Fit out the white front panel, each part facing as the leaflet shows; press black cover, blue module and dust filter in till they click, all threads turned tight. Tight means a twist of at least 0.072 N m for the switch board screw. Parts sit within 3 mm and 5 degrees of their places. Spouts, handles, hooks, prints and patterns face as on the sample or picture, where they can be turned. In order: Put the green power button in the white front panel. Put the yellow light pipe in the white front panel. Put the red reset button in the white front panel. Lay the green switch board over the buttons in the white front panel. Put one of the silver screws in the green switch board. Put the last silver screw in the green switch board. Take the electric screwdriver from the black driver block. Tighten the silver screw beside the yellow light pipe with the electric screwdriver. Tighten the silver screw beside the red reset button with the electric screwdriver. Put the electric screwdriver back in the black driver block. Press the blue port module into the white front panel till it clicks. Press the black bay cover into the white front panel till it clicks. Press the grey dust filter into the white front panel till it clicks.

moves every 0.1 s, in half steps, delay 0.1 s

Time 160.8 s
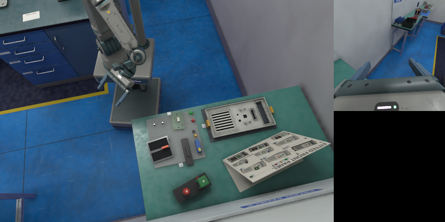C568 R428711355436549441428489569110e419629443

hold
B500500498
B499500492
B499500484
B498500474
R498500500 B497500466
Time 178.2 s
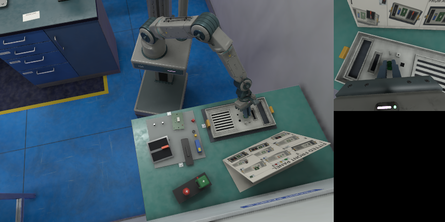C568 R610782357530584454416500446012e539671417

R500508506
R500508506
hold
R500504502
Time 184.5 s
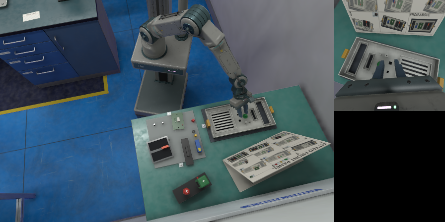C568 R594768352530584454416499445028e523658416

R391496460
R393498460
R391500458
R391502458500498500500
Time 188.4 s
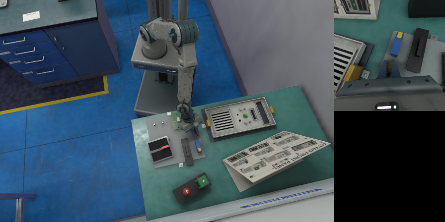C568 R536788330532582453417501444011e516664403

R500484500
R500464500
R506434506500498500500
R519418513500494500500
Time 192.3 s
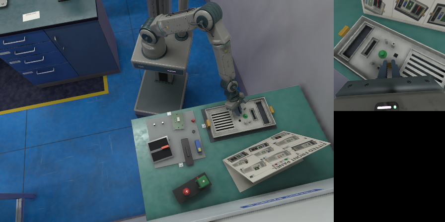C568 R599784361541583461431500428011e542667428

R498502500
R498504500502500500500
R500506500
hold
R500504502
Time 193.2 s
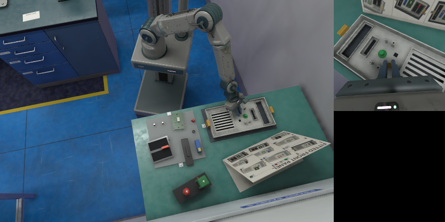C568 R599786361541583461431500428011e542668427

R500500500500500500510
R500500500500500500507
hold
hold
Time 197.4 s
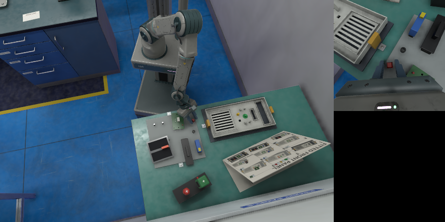C568 R534787353540583462430501428030e519658411

hold
hold
R498500500500500500496
R498500500500500500496
hold
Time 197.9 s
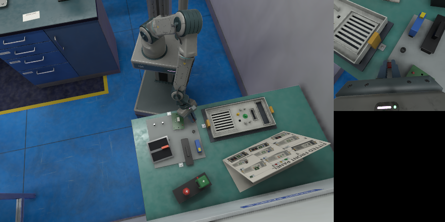C568 R533788353540583462430501428011e519658411

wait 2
R500482500
R502458500500502500500
R516428499500510500500
R534412500500520500500
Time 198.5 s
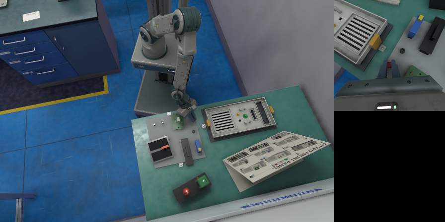C568 R534782353539583461429501429011e515652416

R568426498500524500500
R594454498500524500500
R612480495500522500500
R616490497500522500500
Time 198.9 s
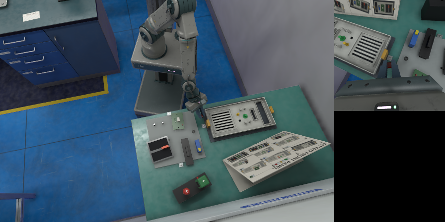C568 R549769352532584456419500442011e516647426

R616494497498522500500
R616498497498522500500
R614502497500524500500
R612504497500526500500
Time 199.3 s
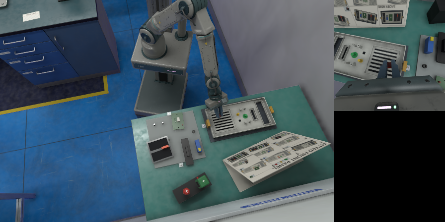C568 R573769352524583450411499455011e528654429

R612508497500526500500
R608516498500526500500
R586536499500524498500
R556552499498520498500
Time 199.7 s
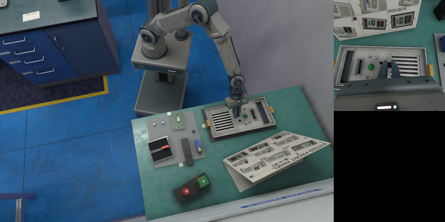C568 R595771351514584447404499473011e541665429

R526556498
R508546498500504500500
R498528498
R498514500
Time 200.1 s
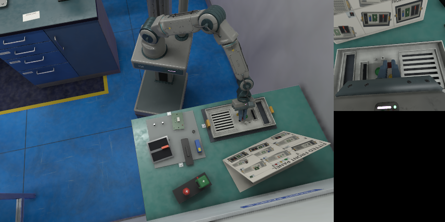C568 R601782351510583446402499480011e548674429

hold
R498502500
R500500500
hold
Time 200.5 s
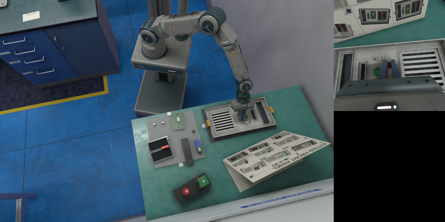C568 R600783351510583446402499480011e548674429

hold
hold
R500502500
R500504500
R500504500498500500500
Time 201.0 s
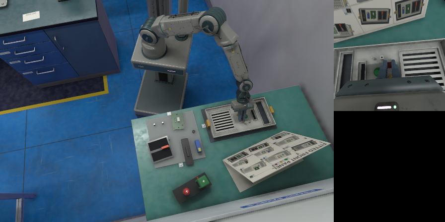C568 R601783351510583446402499480011e548675429

R500504500
hold
R498502500
hold
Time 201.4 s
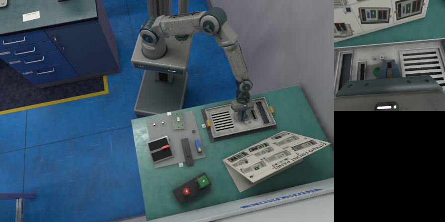C568 R601784351510583445402499480011e549675429

R498502500
hold
R500504500
hold
R498506500
R500508500
R500510500
R500512500
hold
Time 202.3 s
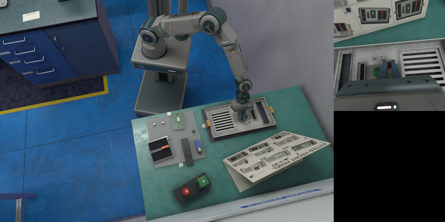C568 R600784351511582444402499480011e549675430

hold
R500506500
R500500500
hold
R500500498
hold
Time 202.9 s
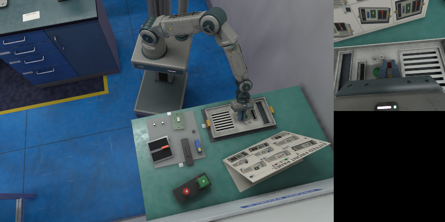C568 R601784351510583445402499480011e549675429

R500502498
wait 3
R500502502
R498502502
hold
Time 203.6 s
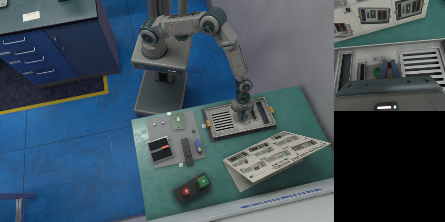C568 R601784351510583445402499480011e549675429

hold
R498502500
R498502498
hold
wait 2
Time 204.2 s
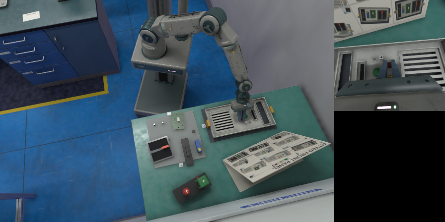C568 R600784351510583445402499480011e549675429

R500502500
R500504500
R502506502
R502504502
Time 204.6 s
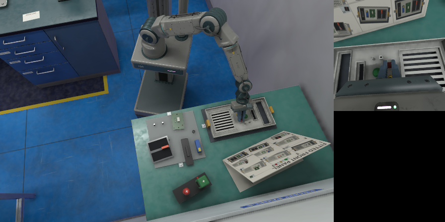C568 R600785351510583445402499480011e549676429

hold
hold
hold
R500500500500500500510
R500500500500500500507
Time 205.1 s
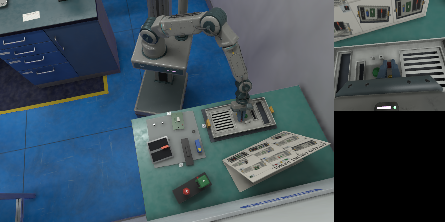C568 R600785351510583445402499480011e550676429

hold
hold
R498496500
R498480500
R498460500500502500500
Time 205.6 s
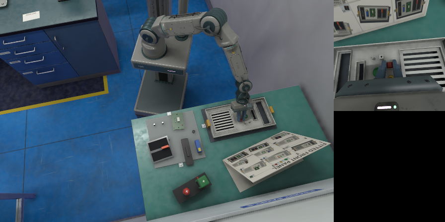C568 R600785351510583445402499480018e549675429

R490442501500514500500e483468511
R480434501502530500500e487470517
R462440500502538500500
R446454497500540500525
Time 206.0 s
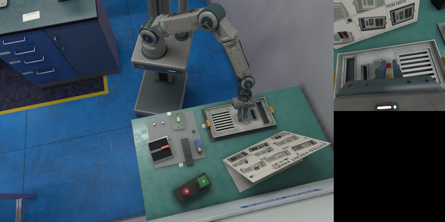C568 R598773351503583444400499494018e546669432

R426472498500540500500
R416484503500540500500
R406492504500540500500
R404494502500540500500
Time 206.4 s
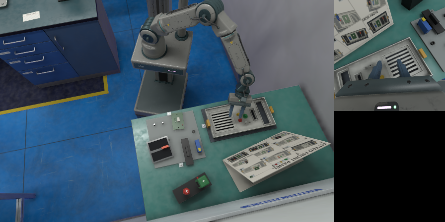C568 R582767351487583446403500522043e543664435

R404496502502542500500
R402498502502542500500
R402498502500540502500e490490501
R404500504500540502500e492492500
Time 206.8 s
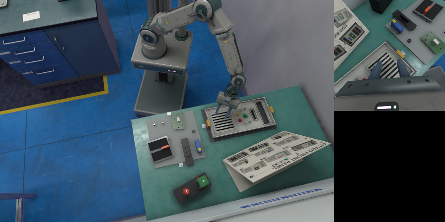C568 R562767351472583452413500550043e540660435

R410500505500540500500e492494496
R412502503500540500500
R414502503500540500500
R414502505502540500500
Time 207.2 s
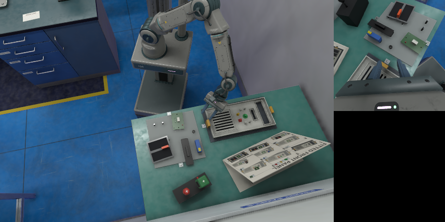C568 R544767352460583461431500572043e538659433

R414504505502540500500
R412504505500540500500
R416506505500540500500
R420508507500540500500e495506476
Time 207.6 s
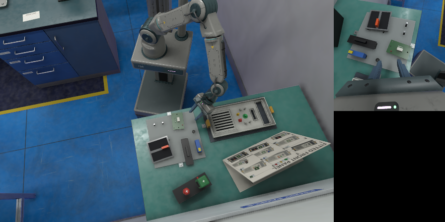C568 R526767353450583475454500589043e534658429

R428512504500540502500e498512474
R440520506500538502500e500518470
R454534505502534500500e504526466
R468546504500528498500
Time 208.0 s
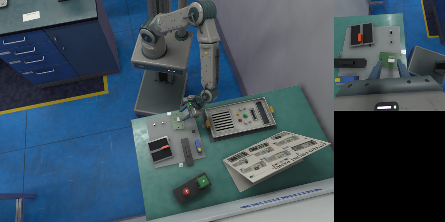C568 R512771354445583489481500598043e534662423

R484548503500516500500
R496544500
R500528500
R500516500500500500500
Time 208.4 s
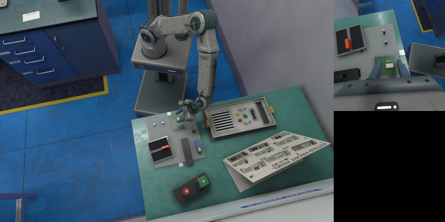C568 R509780355444583495491500600043e537668418

hold
hold
hold
hold
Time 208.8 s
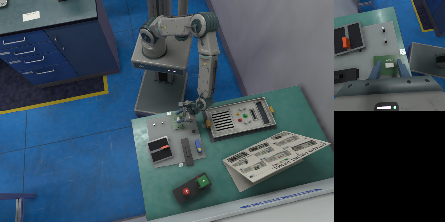C568 R509781355444583495491500600043e537668418

hold
R500508500
R500516500
R500522500
R500522500
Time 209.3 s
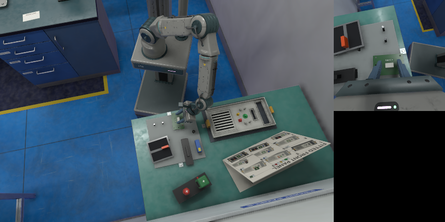C568 R509784355444583495491500600043e538670417

R500516500
R500510500
hold
R500502500
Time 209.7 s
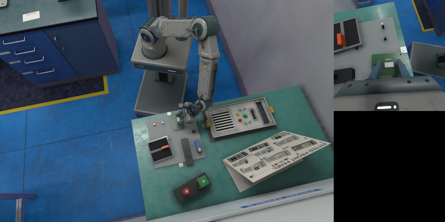C568 R509786355444583495491500600043e538672416

R500500500500500500477
hold
R500500500
hold
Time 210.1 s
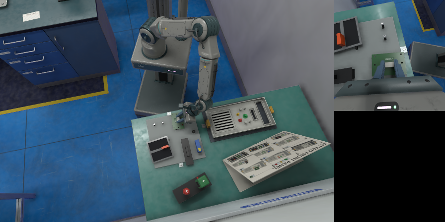C568 R509786355444583495491500600025e538672416

hold
R500500500500500500492
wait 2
R498482500
R500460498500496500500
R504432496498468502500
R514416491496438504500
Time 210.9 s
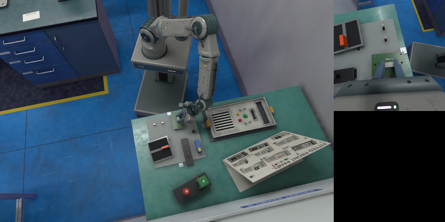C568 R509781354444583493488500599025e536666420

R535420490494420506500e487434587
R557438489492416506500
R584460489492414506500
R602474492494414504500
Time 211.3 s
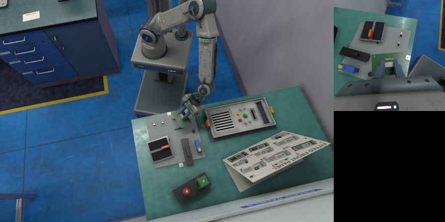C568 R518767352455580461436502577025e534655436

R612486493494414504500
R618490495494414504500
R620492497494416504500
R620492499494416504500
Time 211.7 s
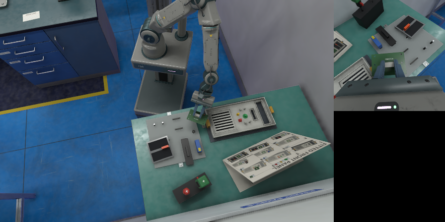C568 R541764351484577438403501526025e537654446

R616494501496416502500
R612494503500414504500e516512507
R606496504502414504500e497502478
R600498504504414504500e485500455
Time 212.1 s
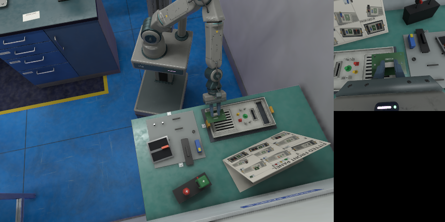C568 R565763352520577439406497465025e540656448

R601500508504416504500e487506445
R599500508504416506500e497514442
R599500510504414506500e509528443
R593504511506414506500e517542443
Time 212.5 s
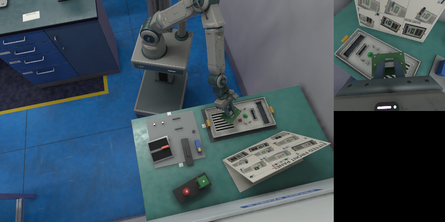C568 R586763354547580464443497418025e539659437

R581508511506414504500e518554439
R567516510504418504500
R547532507504428504500
R532546506504442504500
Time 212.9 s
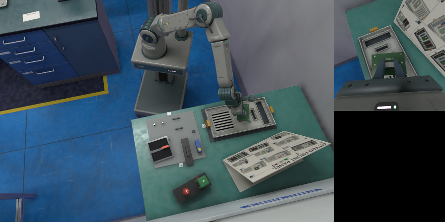C568 R602766357555583500500500400025e543671424

R516550503502468500500
R506542502
R500526500
R500514498500500500500
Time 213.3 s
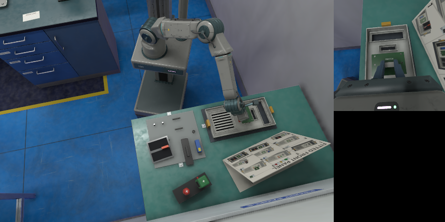C568 R605775358554583512520501402025e545679419

R500506498
hold
hold
hold
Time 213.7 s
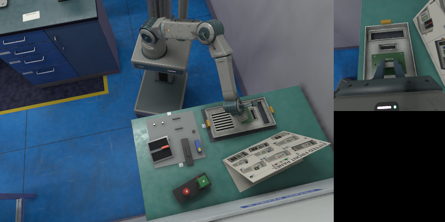C568 R605777357554584512520501402025e545679418

hold
R498502500
R500506500500502500500
R500508500
R500506502
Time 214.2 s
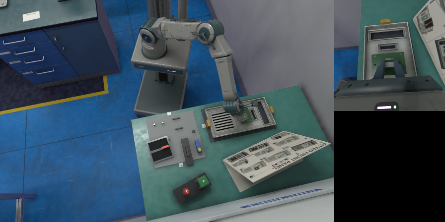C568 R605778357554584512519501402025e546680418

R498504500
R498504500
R500506500
R500508500
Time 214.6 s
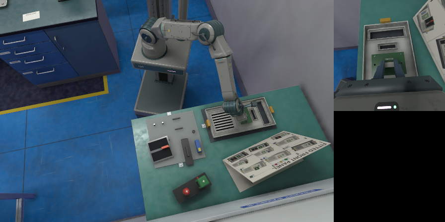C568 R605779357554584512519501402025e546680418

R500506500
R500504500
hold
hold
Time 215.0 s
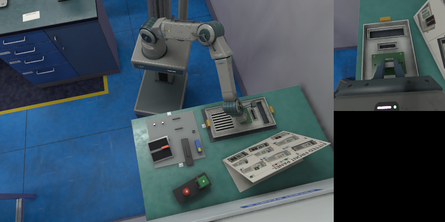C568 R605780357554584512519501402025e546681417

R500500500500500500510
R500500500500500500507
hold
hold
R498496500
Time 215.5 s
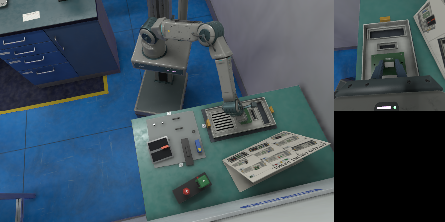C568 R605780357554584512519501402032e546681417

R498482500
R494462500500502500500
R474448498500514500500
R450446495500528500494
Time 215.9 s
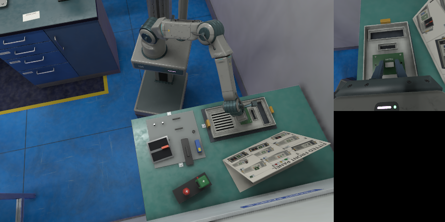C568 R605775357554584511518501402032e544676420

R421460491500536500500e472436534
R399478490500538500500e467442526
R387492489500538500500e463446518
R383496489500538500500e459452512
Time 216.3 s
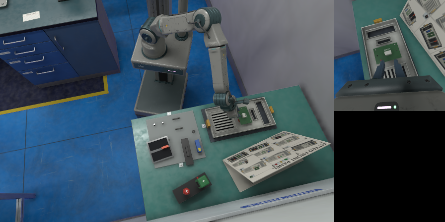C568 R587768355555583497492501400026e537663425

R383496489500538500500e460458508
R385498489500536500500e462462508
R385496489498536502500e462466506
R383498491500536502500e464470504
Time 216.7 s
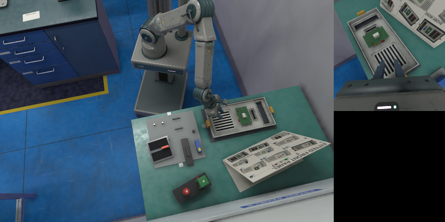C568 R563767353553583482466501406026e529655426

R381498491500538500500e466474500
R381500489500538500500e468480496
R383502489500536500500e470484494
R381502489500536500500e471488492
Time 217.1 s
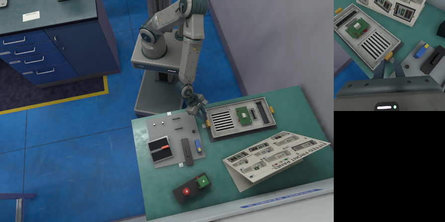C568 R539767351546583468442501418026e522651426

R379504491500536502500
R381504491500538502500
R381504491500538500500
R379504491500538500500e481502477
